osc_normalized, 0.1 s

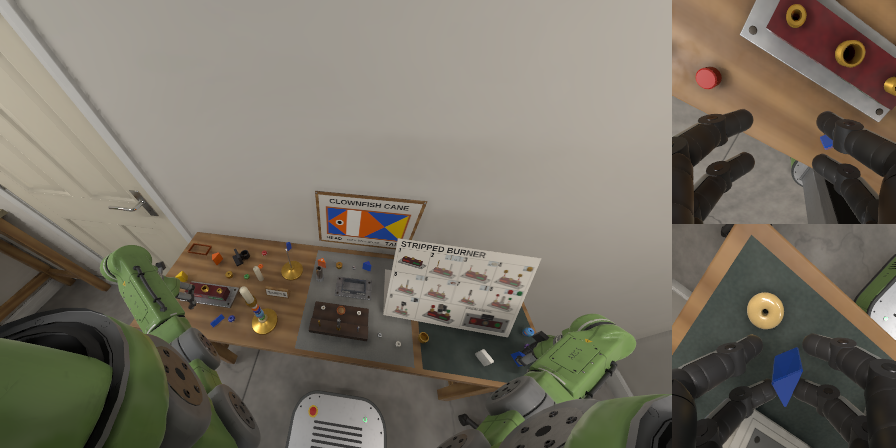R 326 -555 44, 0 -1 -100, -64 77 -1, 28, tips 18 -23 147, 18 21 146, -18 13 144, -18 -13 144. L 337 556 104, 0 0 -100, 48 -88 0, 45, tips 18 31 147, 18 -31 147, -18 -31 147, -18 31 147. Base. Camera 110 10 831, 66 8 -75, 13 -99 0

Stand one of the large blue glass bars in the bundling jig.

[0.005, 0.030, 0.075, -0.001, 0.008, -0.035, 0.54, 0.000, 0.000, 0.000, 0.000, 0.000, 0.000, 0.000, 0.000, 0.000, 0.000, 0.000, 0.000, 0.000, 0.000, 0.000, 0.000, 0.000, 0.000, 0.27, 0.000, 0.000, 0.000, 0.000, 0.000, 0.000, 0.000, 0.000, 0.000, 0.000, 0.000, 0.000, 0.000, 0.000, 0.000]
